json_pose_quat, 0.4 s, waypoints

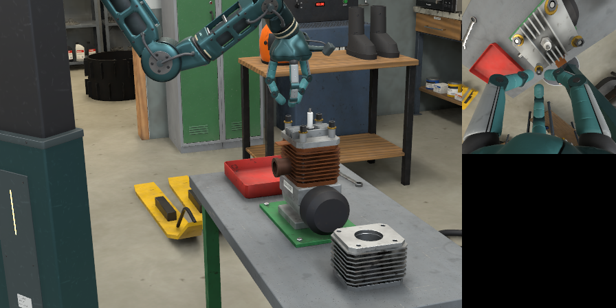R 359 -361 297, 0 0 -100, -95 33 1, 22, tips 0 -19 152, 17 10 153, -17 10 153. Base. Camera -1030 -1163 664, 78 55 -30, 57 -82 -3
{"arm": {"position": [0.359, -0.361, 0.297], "rotation": [0.001, 0.581, -0.814, -0.002], "gripper": 0.022, "thumb": [0.000, -0.019, 0.152], "index": [0.017, 0.010, 0.153], "middle": [-0.017, 0.010, 0.153]}, "base": [0.000, 0.000, 0.000]}

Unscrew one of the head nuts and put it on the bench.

{"arm": {"position": [0.356, -0.356, 0.257], "rotation": [-0.001, 0.646, -0.763, 0.000], "gripper": 0.023, "thumb": [0.000, -0.020, 0.152], "index": [0.017, 0.009, 0.153], "middle": [-0.017, 0.009, 0.153]}}
